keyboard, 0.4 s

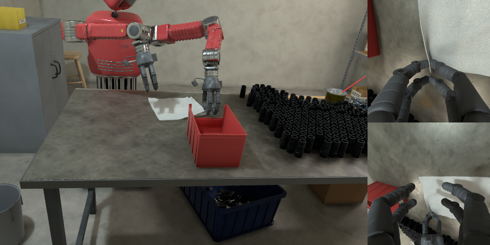R -103 424 1173, 30 89 -35, -12 40 91, 51, tips 18 -33 146, 18 33 146, -18 33 146, -18 -34 146. L 164 516 1180, 8 93 -37, -24 38 89, 0, tips 20 7 148, 18 -5 148, -18 -4 147, -18 5 148. Camera 1298, 4 44 90, 100 -8 0

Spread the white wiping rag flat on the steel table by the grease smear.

R> a22 r50 w38 i5 j1 x1 L> d68 r1 w12 i5 q10 j2
